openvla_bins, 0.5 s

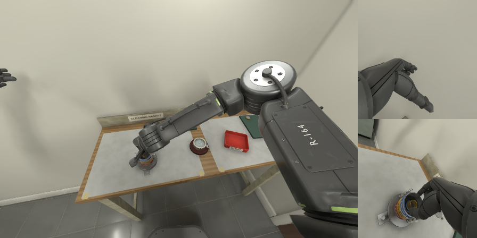R -147 140 498, 0 73 69, -73 -47 50, 17, tips 12 18 104, 13 59 105, 6 37 55, -8 35 49, -18 34 45. L -514 -131 356, 55 -40 74, 83 36 -42, 81, tips 13 10 103, 18 -89 104, 3 -90 105, -11 -90 102, -24 -88 86. Base. Camera 519, 0 -72 -69

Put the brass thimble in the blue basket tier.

134 95 137 130 127 129 70 128 131 128 128 126 128 128 127 130 128 128 129 128 128 128 128 128 128 128 128 128 255 128 128 128 128 128 128 128 128 128 128 128 128 128 128 128 128 128 128
